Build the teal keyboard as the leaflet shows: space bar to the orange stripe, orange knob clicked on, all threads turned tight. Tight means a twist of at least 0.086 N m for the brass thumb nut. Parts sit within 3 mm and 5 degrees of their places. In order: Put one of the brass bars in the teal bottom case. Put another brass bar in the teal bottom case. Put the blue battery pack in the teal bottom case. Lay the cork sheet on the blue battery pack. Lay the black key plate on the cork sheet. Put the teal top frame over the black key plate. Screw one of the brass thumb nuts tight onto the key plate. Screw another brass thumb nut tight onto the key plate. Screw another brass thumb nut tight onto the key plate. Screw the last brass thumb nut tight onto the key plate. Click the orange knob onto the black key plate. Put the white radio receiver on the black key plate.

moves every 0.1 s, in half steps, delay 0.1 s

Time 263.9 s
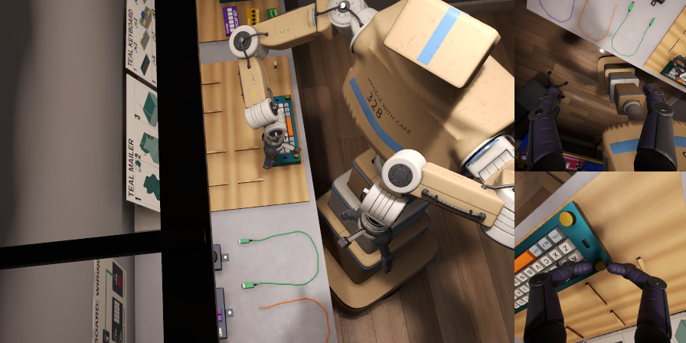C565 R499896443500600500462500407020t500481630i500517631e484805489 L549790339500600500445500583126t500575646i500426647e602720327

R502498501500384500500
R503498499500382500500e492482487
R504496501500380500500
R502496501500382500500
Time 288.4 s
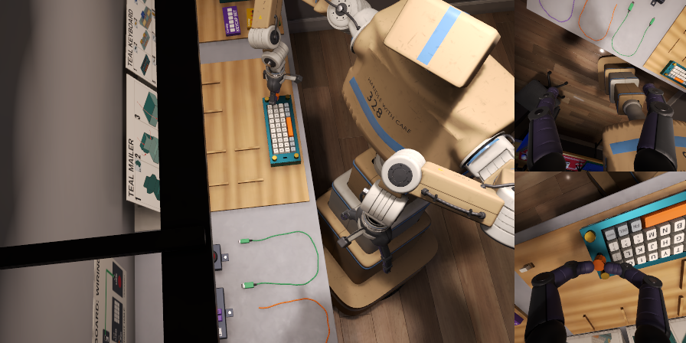C565 R501892500500600500473500404012t500484630i500513631e502784541 L548790339500600500445500583126t500575646i500426647e602720328

R503496499
R503496499
hold
hold
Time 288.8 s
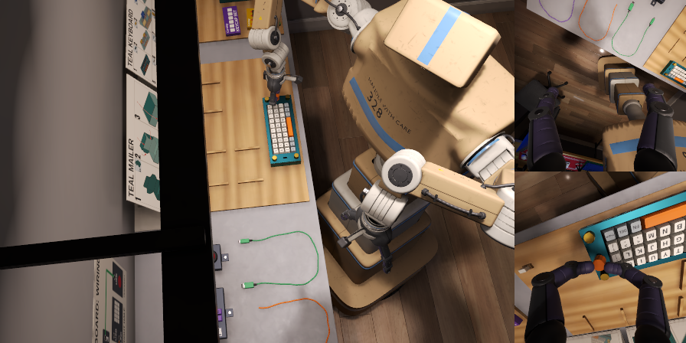C565 R501892500500600500473500404012t500484630i500513631e502784541 L548790339500600500445500583126t500575646i500426647e602720328

hold
hold
R498486503
R492478504
R493484503
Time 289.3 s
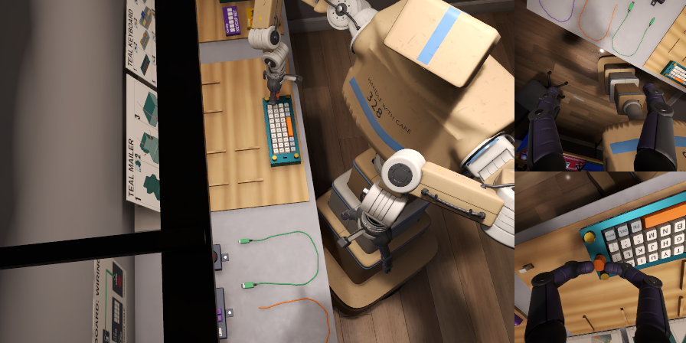C565 R501892500500600500473500404012t500484630i500513631e502784541 L548790339500600500445500583126t500575646i500426647e602720328

hold
R503496499
hold
hold
hold
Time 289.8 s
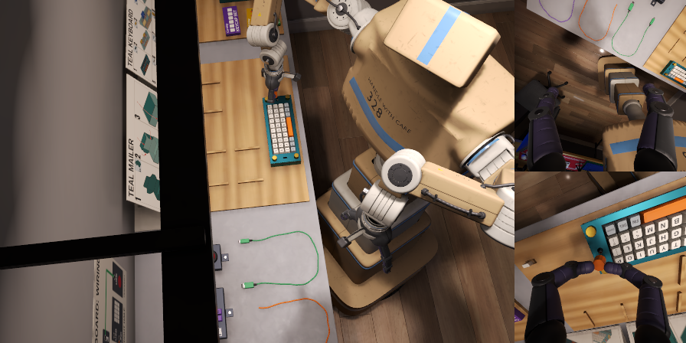C565 R500890501500600500473500404012t500484630i500513631e503782542 L548790339500600500445500583126t500575646i500426647e602720328

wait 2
R506500499
R507502497
R508504498
R510504500
R508504498
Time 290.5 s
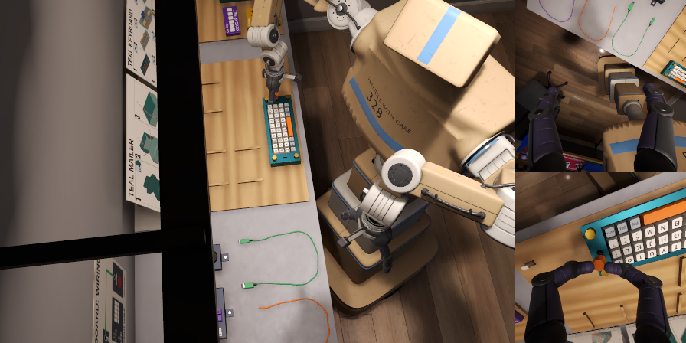C565 R501891500500600500473500404012t500484630i500513631e502783541 L548790339500600500445500583126t500575646i500426647e602720328

R507506497
R506506499
R506506499
R503506499
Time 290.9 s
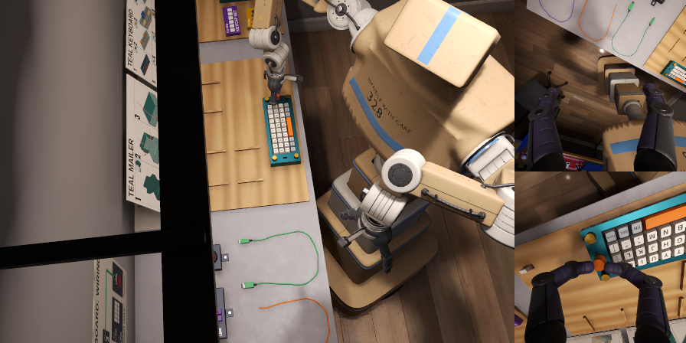C565 R502893500500600500473500404012t500484630i500513631e502784541 L548790339500600500445500583126t500575646i500426647e602720328

R503506499
R503504499
R503504499
R503504499
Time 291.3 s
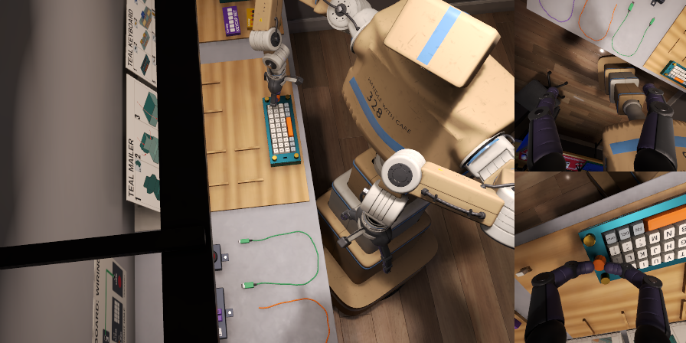C565 R502894500500600500473500404012t500484630i500513631e502785540 L548790339500600500445500583126t500575646i500426647e602720328

R502506501
R503496499
hold
hold
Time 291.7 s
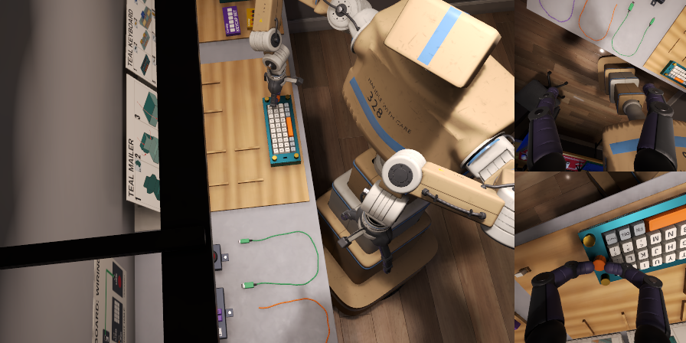C565 R502895500500600500473500404013t500484630i500513631e501785540 L549790339500600500445500583126t500575646i500426647e602720328

hold
hold
hold
R502500501
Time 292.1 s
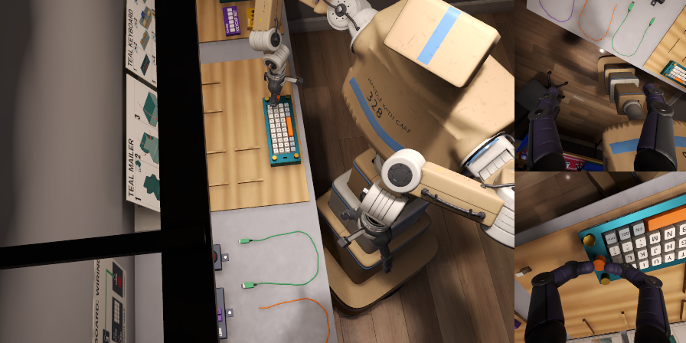C565 R502894500500600500473500404012t500484630i500513631e501785540 L548790339500600500445500583126t500575646i500426647e602720328

R502502501
R503504499
hold
hold
